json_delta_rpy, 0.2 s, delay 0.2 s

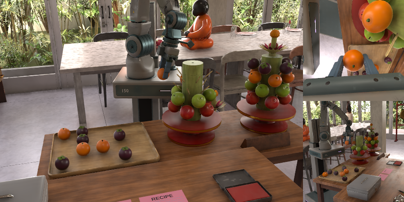R 323 129 248, 4 -23 -97, 93 37 -5, 46. Base. Camera 1507 182 590, -93 -8 -37, -8 100 -2

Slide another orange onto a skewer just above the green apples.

{"arm": {"position": {"x": -18.0, "y": 38.3, "z": 10.2}, "rotation": {"roll": -4.5, "pitch": -2.7, "yaw": 2.7}, "grip": 0.41}}
